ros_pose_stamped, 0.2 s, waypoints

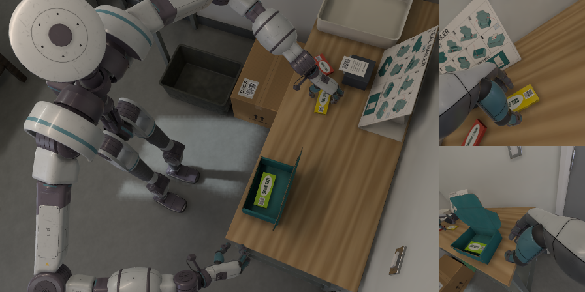R 600 -284 947, -11 72 -69, 99 15 0, 32, tips 21 32 153, 29 84 155, 6 84 154. L 705 491 823, 0 1 -100, -99 -10 0, 72, tips 21 -12 153, 30 -104 155, 6 -104 154. Base. Camera 783 -402 2535, -23 28 -93, 91 39 -11
right_pose: {position: {x: 0.6002, y: -0.2845, z: 0.9469}, orientation: {x: -0.601, y: -0.696, z: -0.256, w: 0.299}}
right_gripper: {position: 0.0317}
right_thumb: {thumb_x: 0.0214, thumb_y: 0.0320, thumb_z: 0.1532}
right_index: {index_x: 0.0294, index_y: 0.0843, index_z: 0.1545}
right_middle: {middle_x: 0.0059, middle_y: 0.0837, middle_z: 0.1544}
left_pose: {position: {x: 0.7051, y: 0.4913, z: 0.8227}, orientation: {x: -0.742, y: 0.671, z: 0.002, w: 0.005}}
left_gripper: {position: 0.0720}
left_thumb: {thumb_x: 0.0215, thumb_y: -0.0118, thumb_z: 0.1527}
left_index: {index_x: 0.0299, index_y: -0.1040, index_z: 0.1547}
left_middle: {middle_x: 0.0058, middle_y: -0.1045, middle_z: 0.1543}
base: {forward: 0.0000, left: 0.0000, turn_left: 0.000}

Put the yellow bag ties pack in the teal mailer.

right_pose: {position: {x: 0.6003, y: -0.2845, z: 0.9468}, orientation: {x: -0.601, y: -0.696, z: -0.256, w: 0.299}}
right_gripper: {position: 0.0318}
right_thumb: {thumb_x: 0.0212, thumb_y: 0.0321, thumb_z: 0.1532}
right_index: {index_x: 0.0292, index_y: 0.0840, index_z: 0.1548}
left_pose: {position: {x: 0.7051, y: 0.4913, z: 0.8187}, orientation: {x: -0.742, y: 0.671, z: 0.002, w: 0.005}}
left_gripper: {position: 0.0723}
left_thumb: {thumb_x: 0.0216, thumb_y: -0.0115, thumb_z: 0.1527}
left_index: {index_x: 0.0299, index_y: -0.1041, index_z: 0.1547}
left_middle: {middle_x: 0.0058, middle_y: -0.1046, middle_z: 0.1543}
base: {forward: 0.0001, left: 0.0000, turn_left: 0.000}
